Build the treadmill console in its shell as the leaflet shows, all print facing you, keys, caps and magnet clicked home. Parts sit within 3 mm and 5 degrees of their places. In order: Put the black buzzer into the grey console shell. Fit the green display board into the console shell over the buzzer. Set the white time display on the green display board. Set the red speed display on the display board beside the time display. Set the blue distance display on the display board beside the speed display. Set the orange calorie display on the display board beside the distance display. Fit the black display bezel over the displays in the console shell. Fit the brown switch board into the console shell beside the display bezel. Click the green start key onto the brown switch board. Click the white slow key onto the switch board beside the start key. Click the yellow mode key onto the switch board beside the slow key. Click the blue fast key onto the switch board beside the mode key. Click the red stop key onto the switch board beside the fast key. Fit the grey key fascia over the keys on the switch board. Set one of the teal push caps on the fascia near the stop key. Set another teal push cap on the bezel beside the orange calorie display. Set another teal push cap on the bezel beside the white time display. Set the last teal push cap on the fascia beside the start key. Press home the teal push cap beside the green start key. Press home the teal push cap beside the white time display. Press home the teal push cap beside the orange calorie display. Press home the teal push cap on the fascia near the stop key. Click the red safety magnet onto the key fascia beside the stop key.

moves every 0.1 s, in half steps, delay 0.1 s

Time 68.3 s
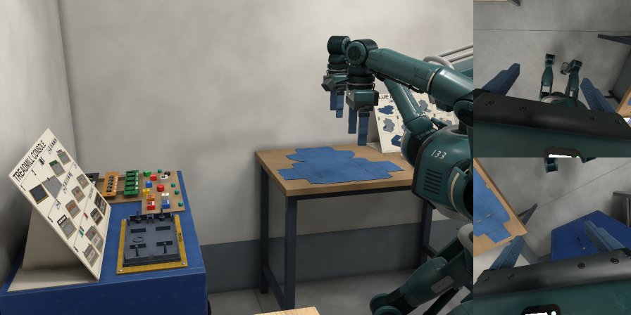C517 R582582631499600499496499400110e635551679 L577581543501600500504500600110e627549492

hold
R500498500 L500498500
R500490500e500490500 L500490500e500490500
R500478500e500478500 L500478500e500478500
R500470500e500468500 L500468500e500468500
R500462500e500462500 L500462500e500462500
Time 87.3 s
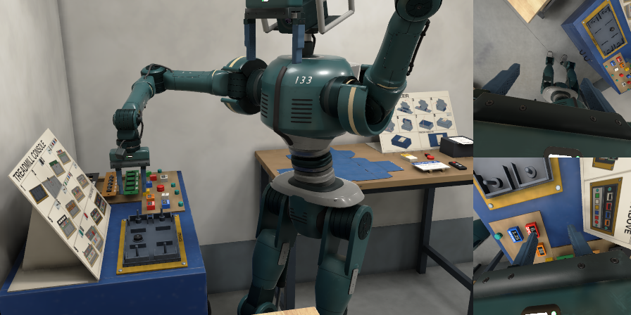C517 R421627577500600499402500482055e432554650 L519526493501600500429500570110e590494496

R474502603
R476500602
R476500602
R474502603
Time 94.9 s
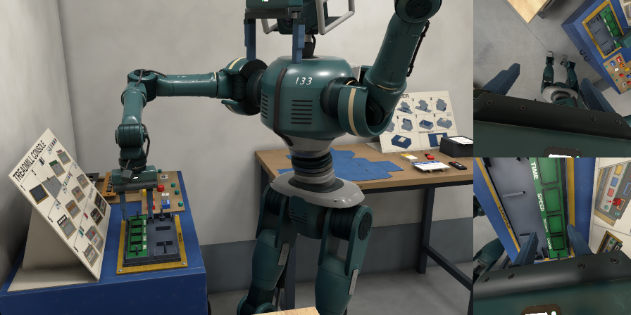C517 R434627533501600500404500471054e428552606 L519526493501600500429500570110e590494496

R500502603500460500500
R502502605500458500500
R502502605500458500500e511498606
R500500603500460500500e520498601
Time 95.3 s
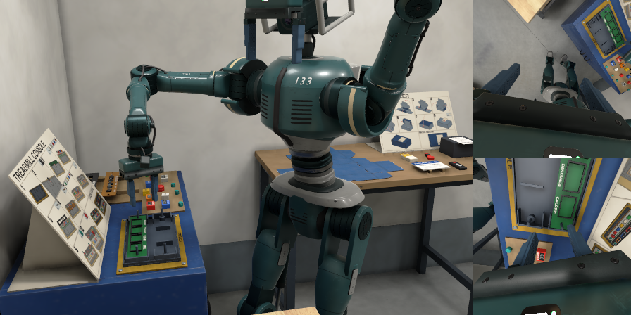C517 R434627556500600499418500443054e427552629 L519526493501600500429500570110e590494496

R500500603502460499500
R502502605502460499500
R500502603500460500500
R502502605503460501500
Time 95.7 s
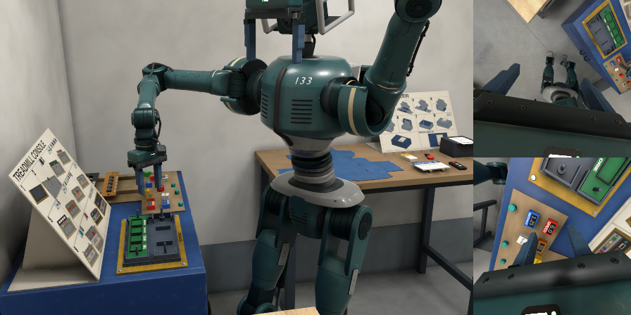C517 R434627579501600499439499421054e433554653 L519526493501600500429500570110e590494496

R500500603503460501500
R500500603502460499500
R500500603500460500500
R502502605500460500500
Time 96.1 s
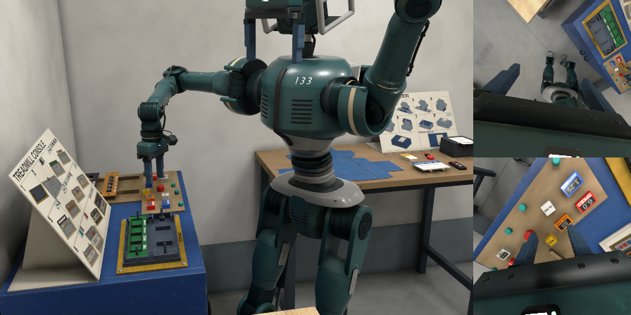C517 R434627602501600499467499406054e448559675 L519526493501600500429500570110e590494496

R500502606503460501500e601526569
R500502606503460501500
R502500605502458499500
R501508589502464499500
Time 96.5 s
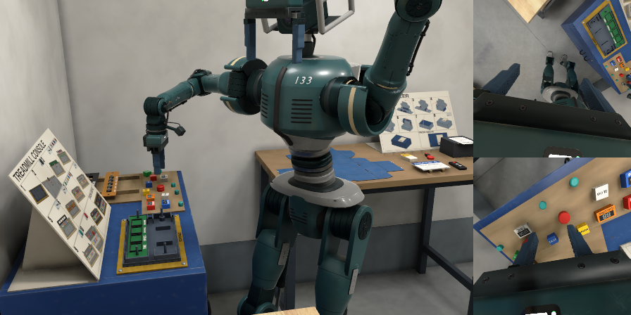C517 R434628625500600498496498400054e471564691 L519526493501600500429500570110e590494496

R501522558502476499500
R501524532500486500500
R500514514e514506503
hold
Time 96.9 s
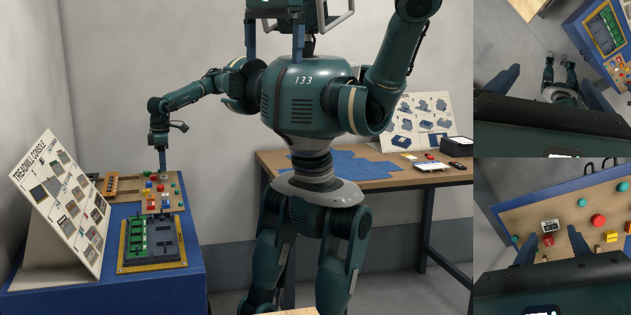C517 R434631639501600498516498401054e483564696 L519526493501600500429500570110e590494496

hold
hold
hold
R501520497500500500492
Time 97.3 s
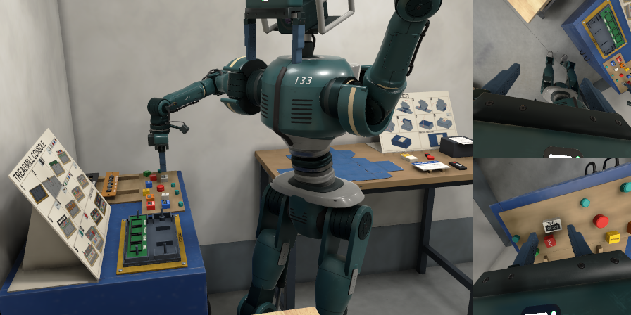C517 R434632640501600498517498401054e483565696 L519526493501600500429500570110e590494496

R501538497
R499542498
R500536500
R500520500e497504499
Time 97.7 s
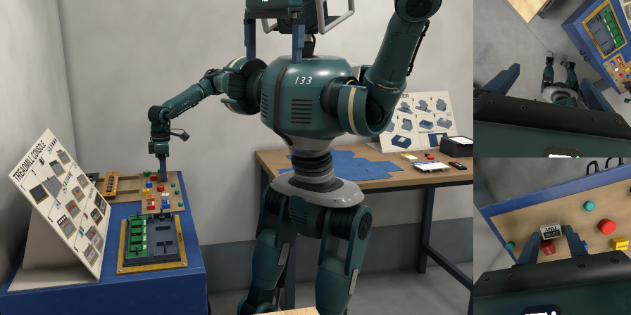C517 R434639639501600498516498401046e481564695 L519526493501600500429500570110e590494496

Re499506498
hold
hold
R500500500500500500486
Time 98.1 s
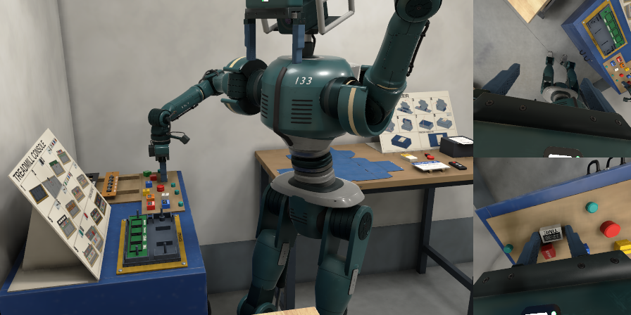C517 R434641639501600498516498401046e481564695 L519526493501600500429500570110e590494496

hold
hold
hold
R500496500
R500472500
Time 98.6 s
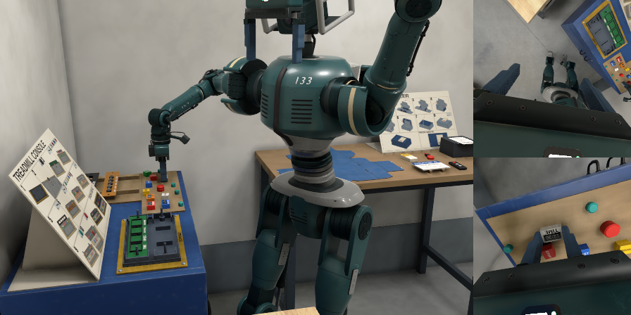C517 R434641639501600498516498401036e481564695 L519526493501600500429500570110e590494496

R500448496
R500438474e494506499
R501440448
R499462418499500503500
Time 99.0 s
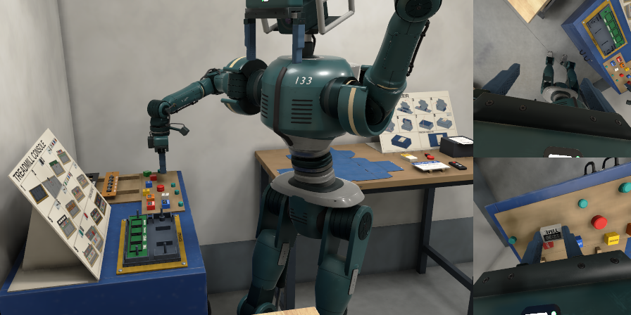C517 R434631637501600498517498401035e481564695 L519526493501600500429500570110e590494496

R501490398
R501502388498500501500
R500502387
R501500388496500500500
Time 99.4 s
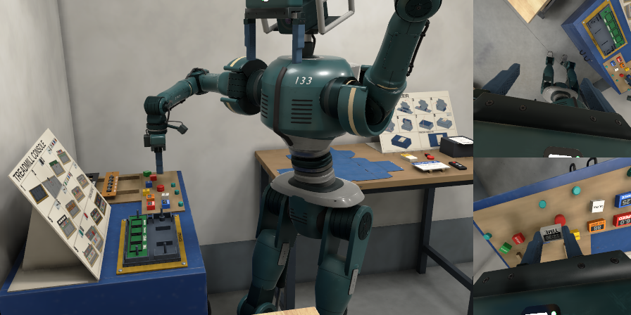C517 R434626616499600499517499401035e462562687 L519526493501600500429500570110e590494496

R501500391
R501500388497498502500
R500502390e426474393
R500502387e433472388
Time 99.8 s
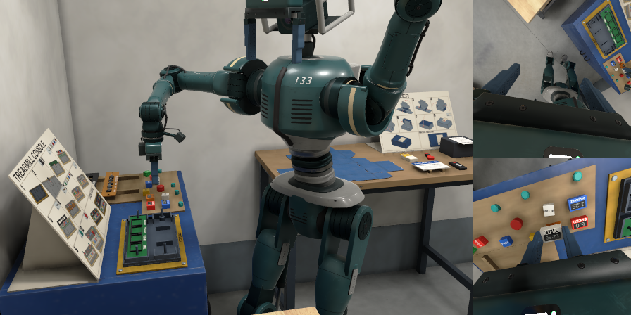C517 R435626592499600497517498401035e441557667 L519526493501600500429500570110e590494496

R500500387497500502500e447478384
R503500390
R501500391497498502500
R501500388
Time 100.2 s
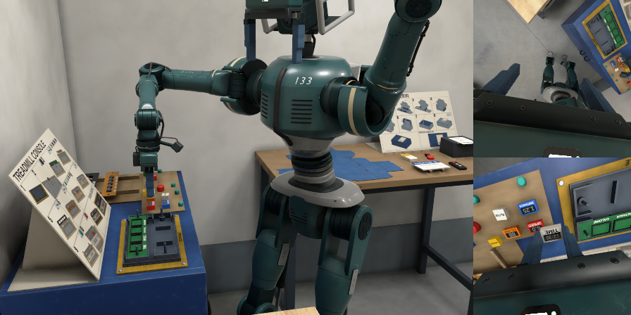C517 R435627567497600496517497401035e429552641 L519526493501600500429500570110e590494496

R501500391
R501500391498500501500
R501500391497500502500
R501500391
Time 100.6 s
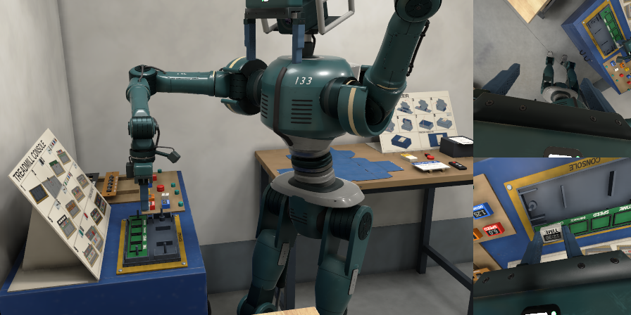C517 R436626543497600496518496402035e427552617 L519526493501600500429500570110e590494496

R501500388e522502395
R501502391499498503500
R500506397498498504500
R500524427
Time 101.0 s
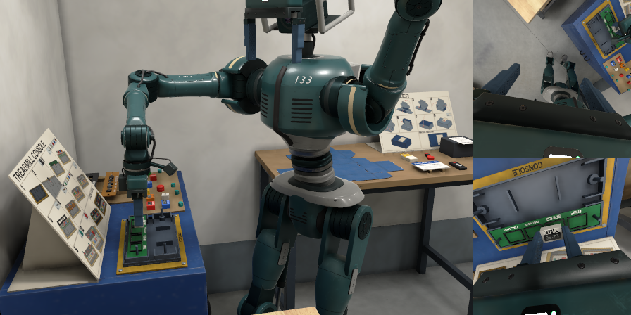C517 R436626518496600495518496402035e432553593 L519526493501600500429500570110e590494496

R498538459
R497528483
hold
hold
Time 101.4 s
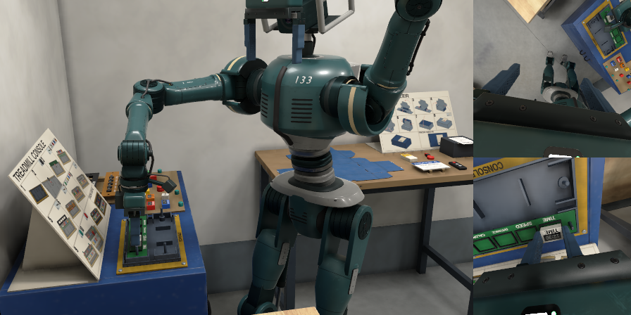C517 R437632506495600494518495402035e437558583 L519526493501600500429500570110e590494496

hold
R498508501
R498512501
R500510504
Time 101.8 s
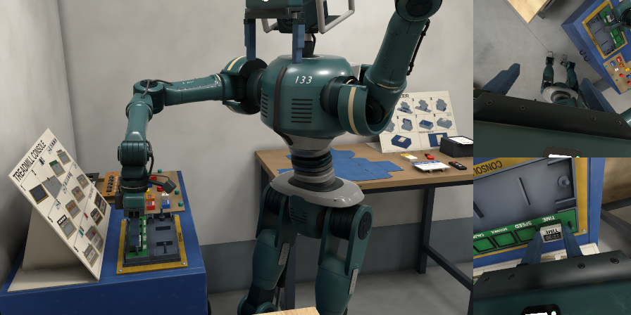C517 R436633507495600494518495402035e437558583 L519526493501600500429500570110e590494496

R502504503
R502502503
R501504502502500499500
R497506499507500493500
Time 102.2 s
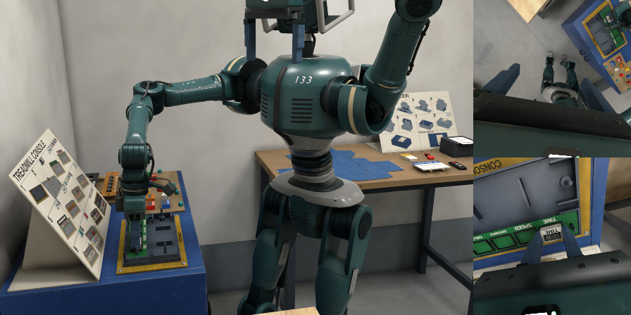C517 R437634507495600493519494402035e437559583 L519526493501600500429500570110e590494496

R496506498511500488500
R499504498508500490500
hold
R500502500
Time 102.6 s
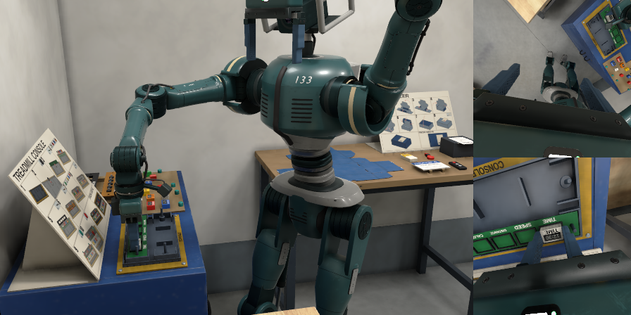C517 R436635507501600499518499402035e439561580 L519526493501600500429500570110e590494496

hold
R500502500500500500510
R500502500500500500508
hold
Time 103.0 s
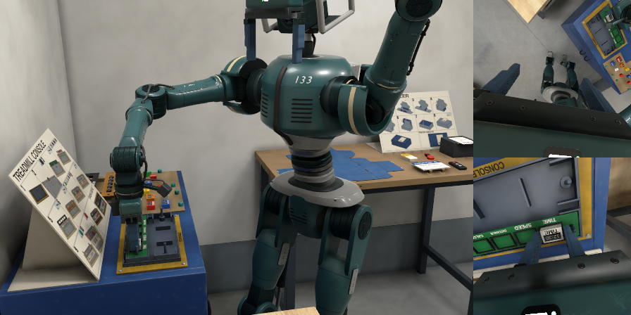C517 R436635507501600499518499402045e439561580 L519526493501600500429500570110e590494496

hold
R500494500
R499474503501502502500
R497456511500508500500
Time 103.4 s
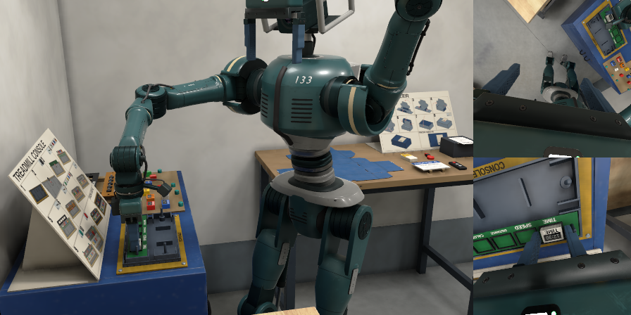C517 R436634507501600499518499402043e439561580 L519526493501600500429500570110e590494496

R499460543500526500500
R497474579500548500500
R496490599500560500500
R496498604500564500500
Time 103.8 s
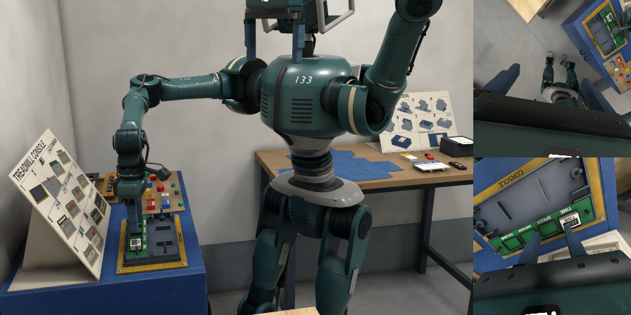C517 R436627519500600499493499400043e433555590 L519526493501600500429500570110e590494496

R496502604502566499500e476484595
R496502604502566499500e484484595
R497502605502566499500
R497502605502564499500
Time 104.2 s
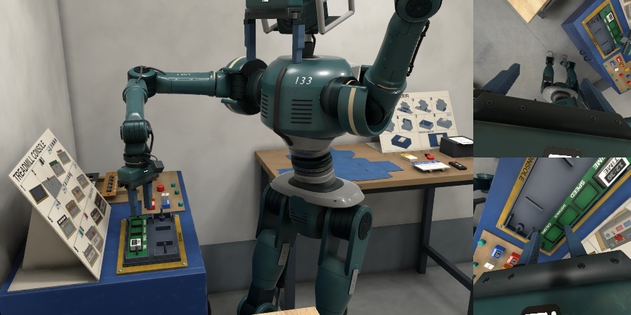C517 R435627542500600499446500416043e427551612 L519526493501600500429500570110e590494496

R496502604502564499500
R494502605500566500500
R496502604500564500500
R497504601503560501500
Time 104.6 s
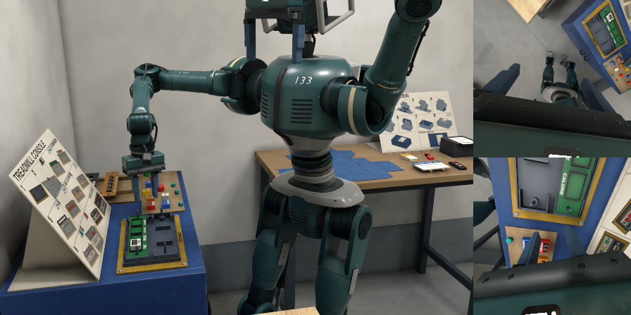C517 R433628565500600498412500452043e428552635 L519526493501600500429500570110e590494496

R498514577503546501500
R500524545502530499500
R498518520502514499500
hold
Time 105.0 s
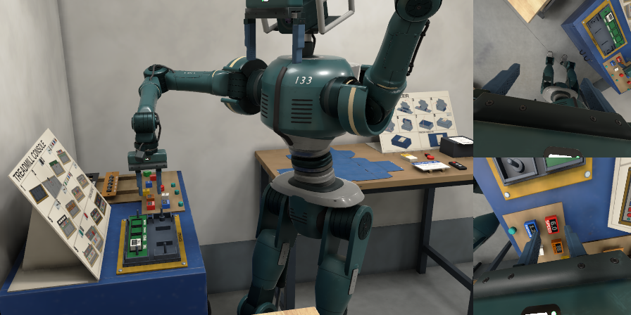C517 R433631580501600499402501481043e433555652 L519526493501600500429500570110e590494496

R500500500
hold
R500504500500500500490
R501520497
R501536494e493504485
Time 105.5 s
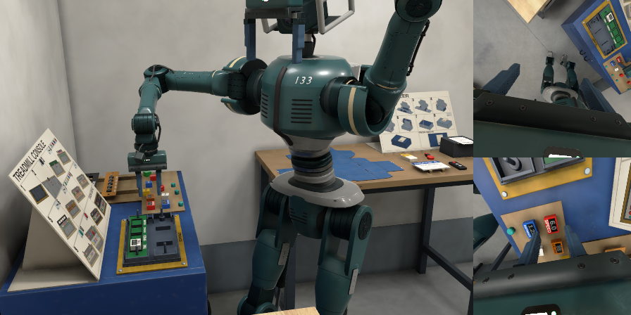C517 R433632580500600500402500482043e433555652 L519526493501600500429500570110e590494496

R501540497e494504483
R500534500e495504489
R500520500
hold
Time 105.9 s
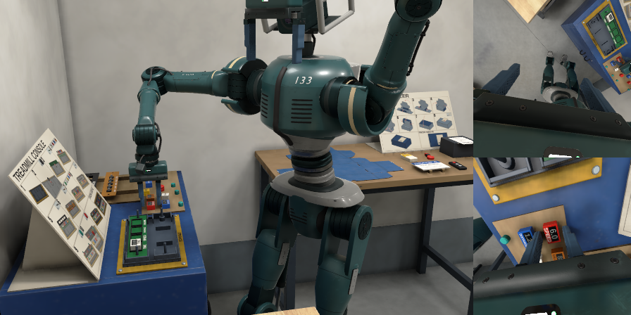C517 R433640579500600500402500482034e431556649 L519526493501600500429500570110e590494496

hold
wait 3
R500500500500500500486
hold
hold
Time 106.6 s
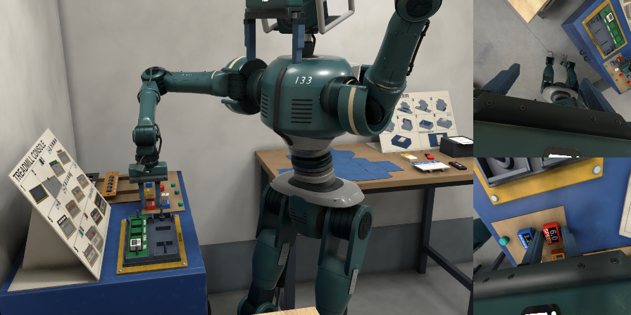C517 R433640579500600500402500482031e431556649 L519526493501600500429500570110e590494496

hold
hold
hold
R500486500
R500460500
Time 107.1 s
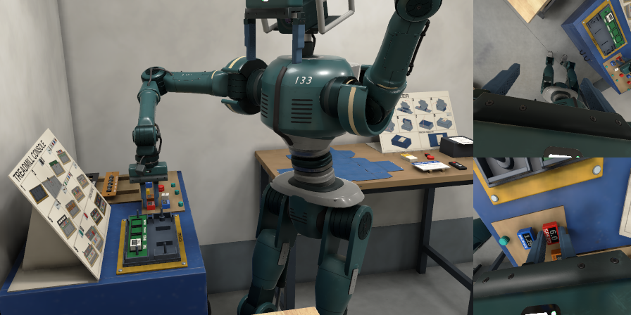C517 R433640579500600500402500482023e431556649 L519526493501600500429500570110e590494496

R499440484
R501438457498500501500
R501454426
R501480403499500503500
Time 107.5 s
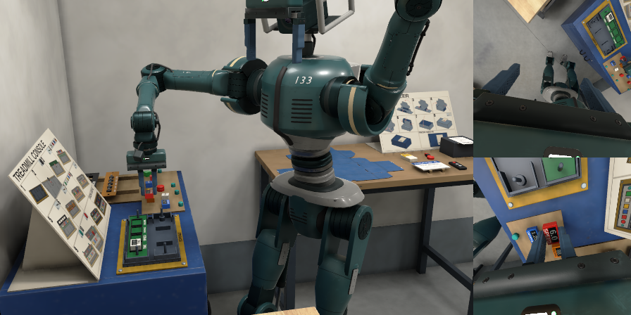C517 R433628573500600499402500482023e431553648 L519526493501600500429500570110e590494496

R501496391498500504500e478486396
R501502388495500503500e487490395
R501500388495500503500e495496397
R501500388495500503500e503500395
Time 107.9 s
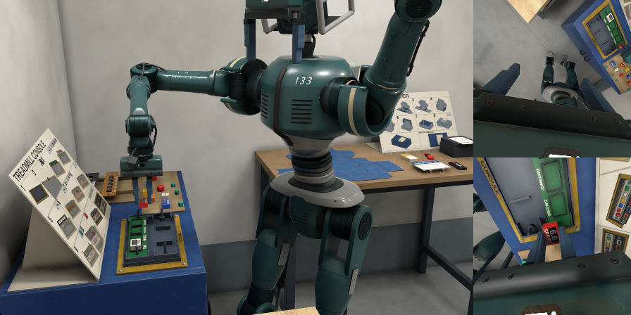C517 R434626549498600497402497482023e427551625 L519526493501600500429500570110e590494496

R500500387496500505500
R501502388496500505500
R501514407
R501534441
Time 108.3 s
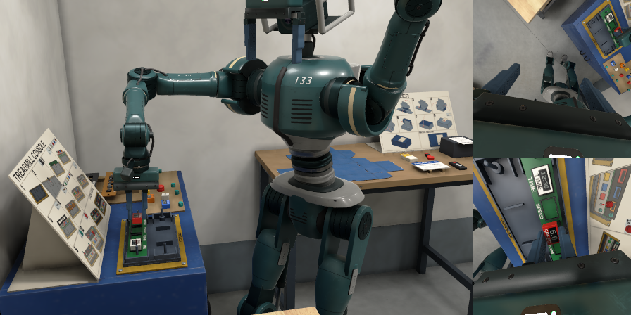C517 R434627524495600495402494482023e429551602 L519526493501600500429500570110e590494496

R499536472
R497520492498500501500
hold
hold
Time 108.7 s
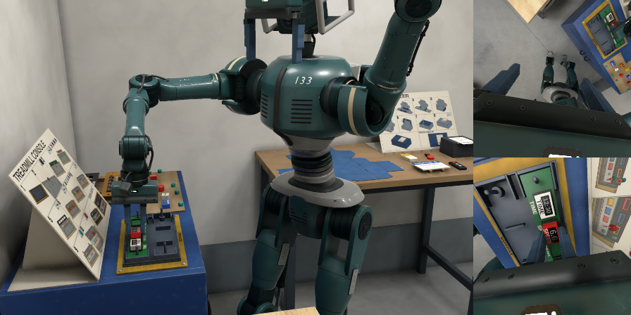C517 R434632518495600494402494482023e432556593 L519526493501600500429500570110e590494496

R500500500
R500502500
R498508501
R499512503
R502508503
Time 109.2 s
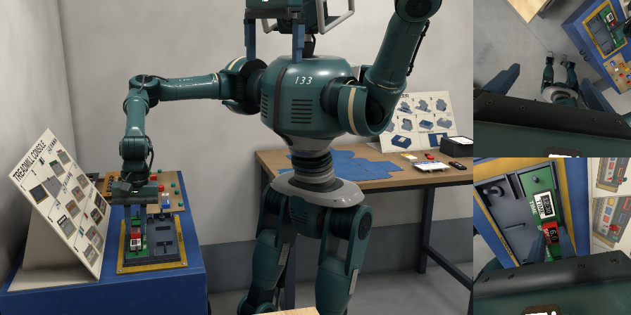C517 R434633519494600494402494482023e432556593 L519526493501600500429500570110e590494496

R502504503
hold
R500504500502500496500
R497506499510500489500
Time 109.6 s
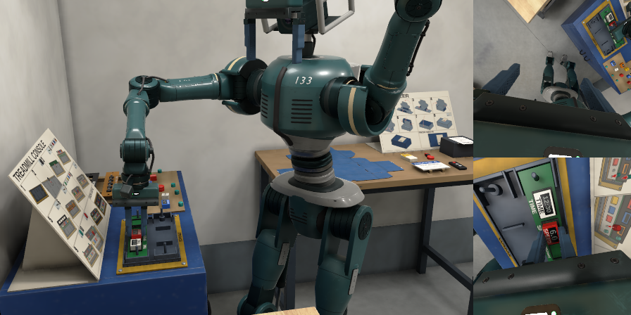C517 R435634519494600494402493482023e432556594 L519526493501600500429500570110e590494496

R496504498511500488500
R499502498
hold
hold
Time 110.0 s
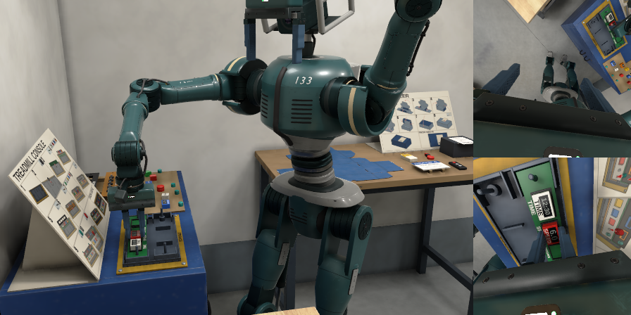C517 R434635519501600500402501482023e433558591 L519526493501600500429500570110e590494496

hold
R500500500500500500510
hold
hold
